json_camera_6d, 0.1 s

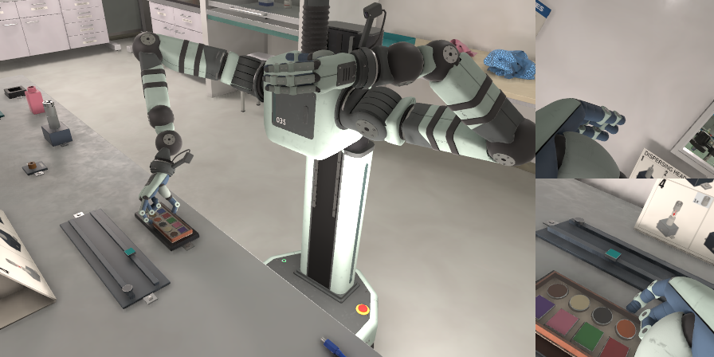R -270 101 1086, 34 93 13, -74 35 -57, 38, tips 13 5 97, 13 73 97, 5 38 53, -8 36 47. L 22 -182 673, -93 -15 33, 36 -47 81, 81, tips 13 10 103, 18 -89 104, 3 -89 105, -11 -90 102. Base. Camera 670, 0 -86 -52
{"right": {"position": [-0.270, 0.101, 1.086], "rotation": [0.576, -0.095, -0.812, -0.745, 0.347, -0.570], "gripper": 0.038, "thumb": [0.013, 0.005, 0.097], "index": [0.013, 0.073, 0.097], "middle": [0.005, 0.038, 0.053], "ring": [-0.008, 0.036, 0.047]}, "left": {"position": [0.022, -0.182, 0.673], "rotation": [-0.028, -0.871, -0.490, 0.362, -0.466, 0.807], "gripper": 0.081, "thumb": [0.013, 0.010, 0.103], "index": [0.018, -0.089, 0.104], "middle": [0.003, -0.089, 0.105], "ring": [-0.011, -0.090, 0.102]}, "base": [0.000, 0.000, 0.000]}

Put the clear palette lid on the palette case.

{"right": {"position": [-0.270, 0.099, 1.084], "rotation": [0.589, -0.053, -0.806, -0.745, 0.352, -0.567], "gripper": 0.038, "thumb": [0.012, 0.005, 0.099], "index": [0.013, 0.073, 0.098], "middle": [0.005, 0.038, 0.052], "ring": [-0.008, 0.037, 0.047]}, "left": {"position": [0.022, -0.182, 0.673], "rotation": [-0.028, -0.872, -0.489, 0.362, -0.465, 0.808], "gripper": 0.081, "thumb": [0.013, 0.010, 0.103], "index": [0.018, -0.089, 0.104], "middle": [0.003, -0.089, 0.105], "ring": [-0.011, -0.090, 0.102]}, "base": [0.000, 0.000, 0.000]}
